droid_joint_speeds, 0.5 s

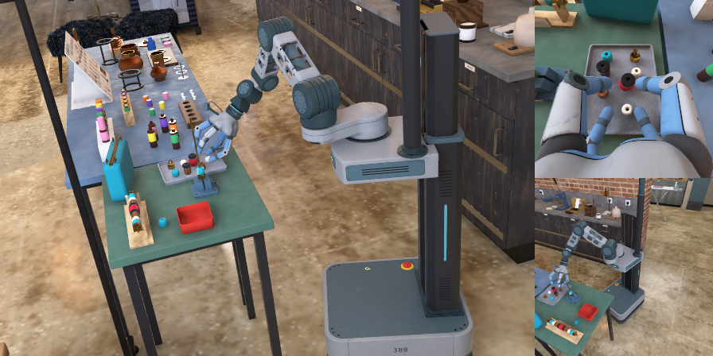R joints -27 87 48 106 -48 11 70, 621 -141 54, 69 27 -67, -19 -83 -52, 60, tips 0 -39 158, 39 0 157, 0 40 158, -40 0 158. Torso joints 571. Base. Camera 173 1872 1013, 10 -87 -47, -99 -5 -12

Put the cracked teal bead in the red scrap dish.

[-0.53, 0.48, -0.43, 0.69, 0.01, -0.29, -0.10, 0.63, 0.000, 0.000, 0.000, 0.000, 0.000, 0.000, 0.000, -0.003, 0.000, 0.003, 0.000, 0.000, -0.001, 0.000, 0.000, 0.000]
